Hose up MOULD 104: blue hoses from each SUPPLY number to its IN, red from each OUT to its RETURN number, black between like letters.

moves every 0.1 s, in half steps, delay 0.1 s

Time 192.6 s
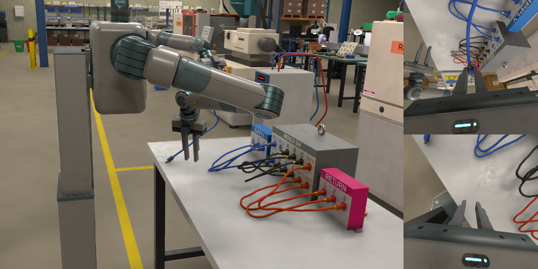C516 R493641641508598520592500461029e552565573 L534580695551567445573500568017e427530778

R491514524501500498500e491506529 L560478432495464494500e577484485
R483530551502500499500e481522551 L551482442497472495500
R474548580505500497500e469538570 L535486458
R471554591e464546573 L520490475
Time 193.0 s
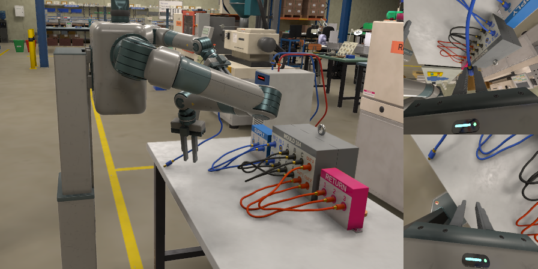C516 R491646649509597521592500461029e549569581 L542577686560565452563500578017e439527776

R472546581505498497500e465542563
R482530555e478526539
R488516526504500499500e489514517
hold
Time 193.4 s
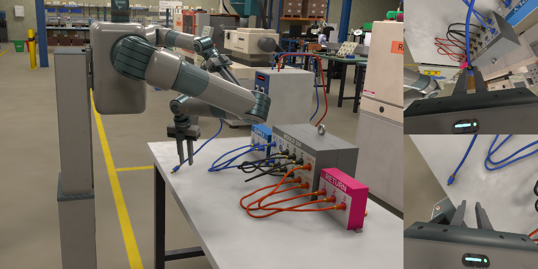C516 R488653661510597523592500462029e544574590 L543577685560564452562500578017e442527776

R499500498
hold
hold
hold
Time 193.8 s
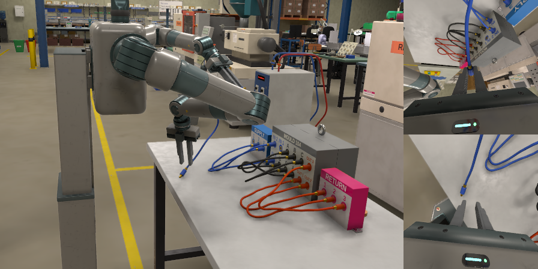C516 R488653660510597523592500461029e544575590 L543577685560564452562500578017e442527776

hold
hold
L497500497
hold
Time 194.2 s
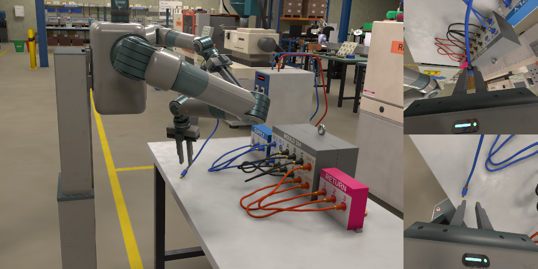C516 R488653661510597523592500462029e544575590 L543577685560564452562500578017e442527776

hold
hold
R494508513498508499500
R491520531498518499500
